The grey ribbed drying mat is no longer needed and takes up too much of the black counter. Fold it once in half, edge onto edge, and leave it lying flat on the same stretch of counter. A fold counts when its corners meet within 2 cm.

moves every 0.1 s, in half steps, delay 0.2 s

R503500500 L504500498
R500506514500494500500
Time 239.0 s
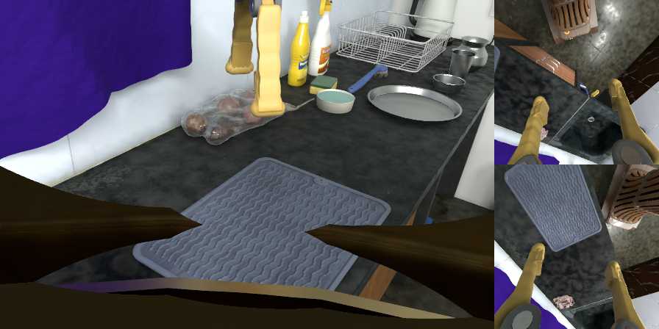C531 R503543355501600500523500403100e553472299 L499541246500600499523499403100e547501188

R497520535500486500500
R492542564500478500500
R488560585497472500500
R486574597497470500500e434528600
R488584601500468500500e431538603
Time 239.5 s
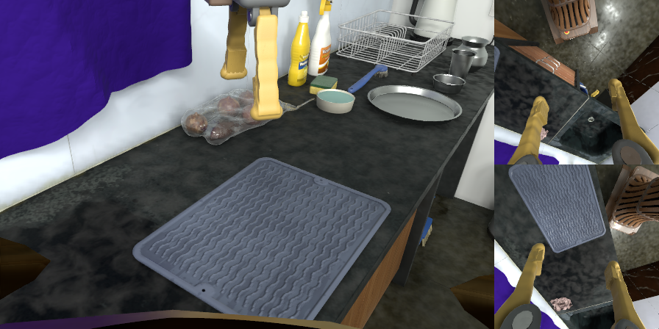C531 R502547362501600500531499405100e551472304 L499541246500600500523500403100e547501188

R487592598500466500500e432546601
R487598592500466500500e438554601
R488604585500466500500e439560597
R491610577499466501500e442568591
R492616567500466503500 L504498501
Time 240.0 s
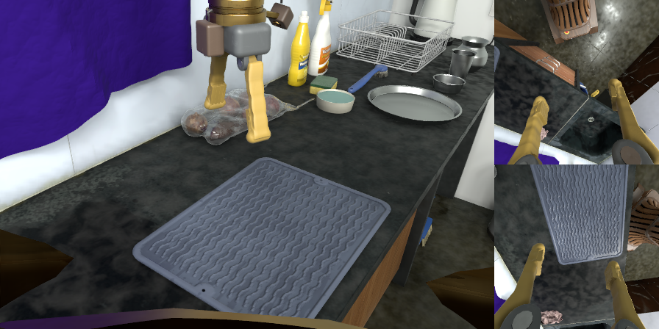C531 R499566382502600498553497415100e542477326 L499542246500600500523500403100e547501188

R495622555499466501500
R494622544501468501500
R497620533500468500500
R501606520501470501500
R502584510499474501500
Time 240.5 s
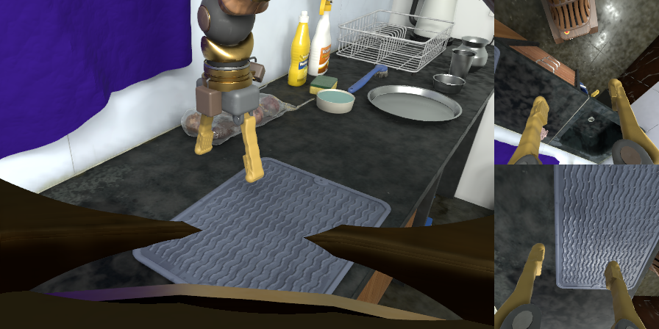C531 R496591394503600497572496430100e534489345 L499541246500600500523500403100e547501188

R503554503500482503500
hold
R501508501501496501500
hold
hold
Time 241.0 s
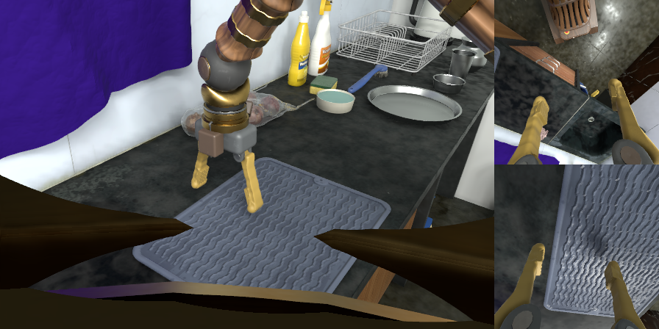C531 R496605396503600498581496442100e531498354 L499541246500600500523500403100e547501188

hold
hold
hold
R506496500
R507494501
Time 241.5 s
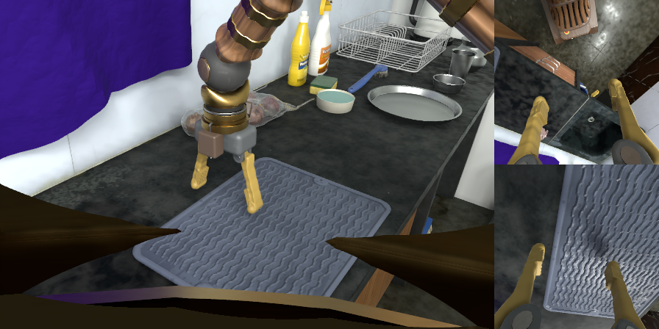C531 R496605396503600498581496442100e531498354 L499541246500600500523500403100e547501188

hold
R504496501
hold
hold
R503500500
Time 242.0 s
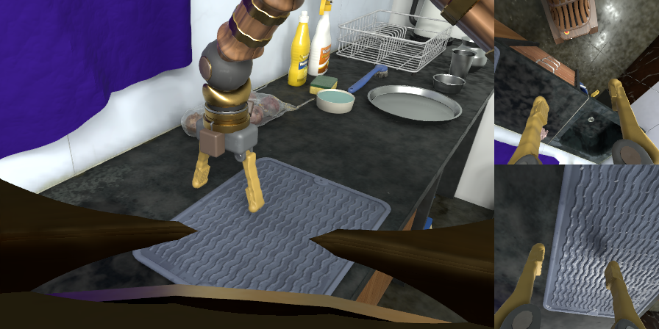C531 R497605396503600498581496442100e532497354 L499541246500600499523500403100e547501188

R503512500
R504522498
R504528498
R504524498
R503514500
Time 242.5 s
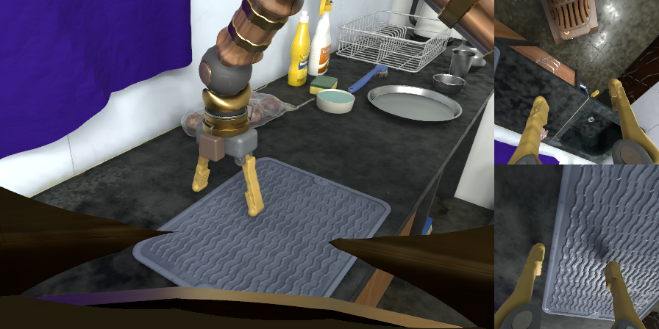C531 R497607396503600498581496442100e531498355 L499541246500600500523500403100e547501188

R504506501500500500500
R503504503
R503502503
hold
hold
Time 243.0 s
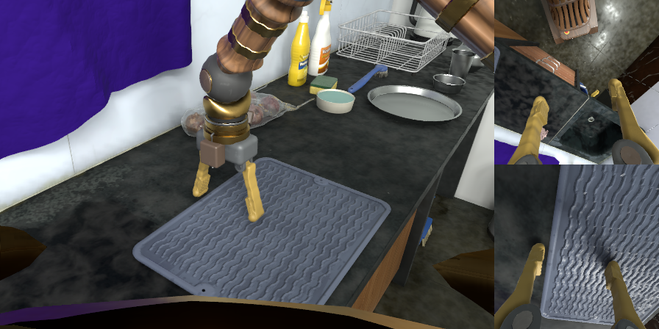C531 R497609396503600498581497442100e531500355 L500541246500600500523500403100e547501188

R504502501499500499486
R501500501
R501498501499500499472
R501498501
R497500506500502500490
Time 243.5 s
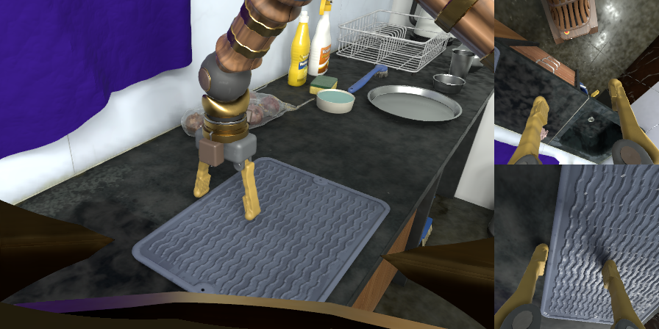C531 R496609396503600498581496442083e531500356 L499541246500600500523500403100e547501188

R493502510500502500490
R489502512501500501490
R486502515501500501490
R483502515501500501490
R485504513501500501490
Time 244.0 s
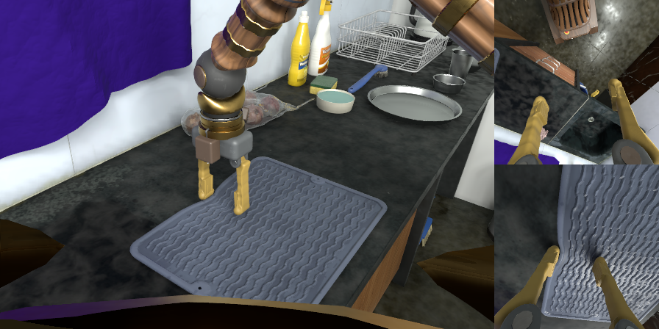C531 R495608397504600497581496442056e530501356 L500541246500600500523500403100e547501188

R486504512501500501490
R489504512501500501490
R490504510500500500490
R490504510501500501490
R492504509501500501490
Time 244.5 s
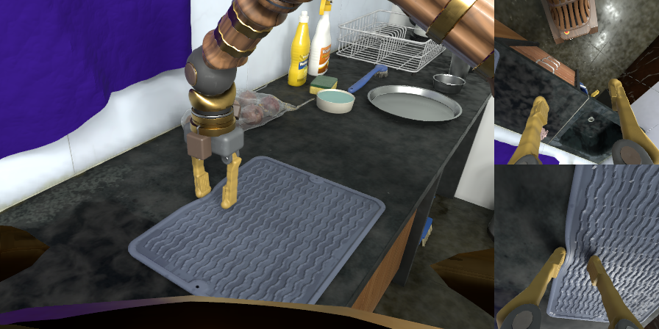C531 R492608400504600497581495442035e529504357 L500541246500600500523500403100e547501188

R492504509501500501490
R495504509499500501490
R497504506499500501490
R500504503500500500493
R503502500501500501494
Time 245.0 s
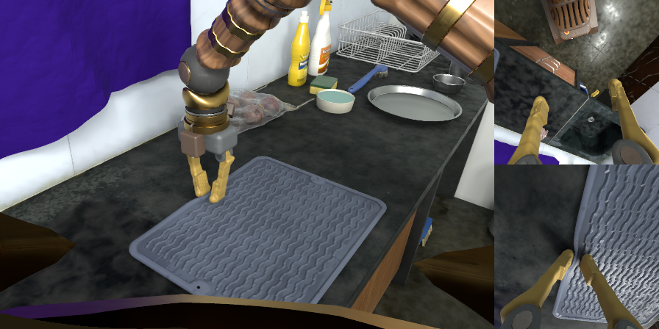C531 R489608401504600497581495442013e528506357 L499541246500600500523500403100e547501188

hold
hold
R504496498
R510478495
R519454488
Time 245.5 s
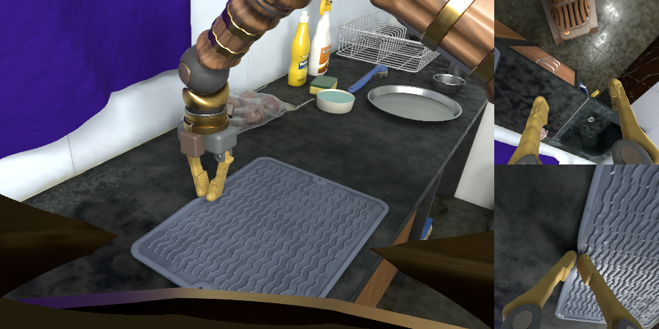C531 R489608402503600498581496442004e528506358 L499541246500600500523500403100e547501188

R537424475499502499500
R555408462
R575408447
R590420436
R603440429497500500500e545424435
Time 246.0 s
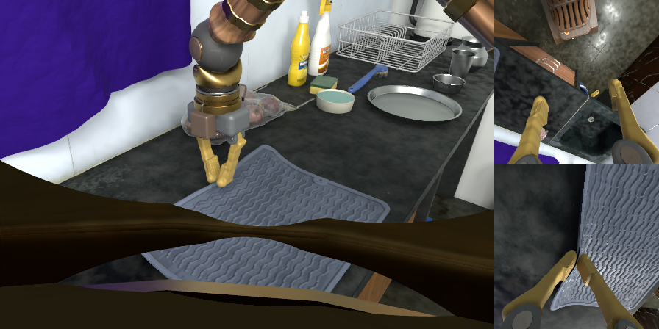C531 R495597397503600497581496441003e532497354 L499541246500600499523499403100e547501188

R611460423
R614484420
R615504419497500497500
R612526422
R607544425
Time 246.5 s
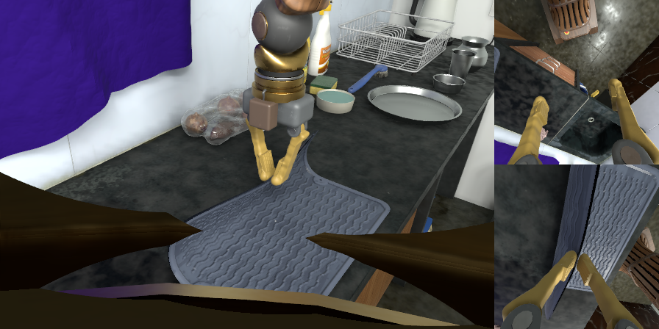C531 R516587382503600497581496441004e547478343 L499541246500600499523499403100e547501189

R597564432499502499500
R585576442
R564574456
R544562470499500499500
R525536485
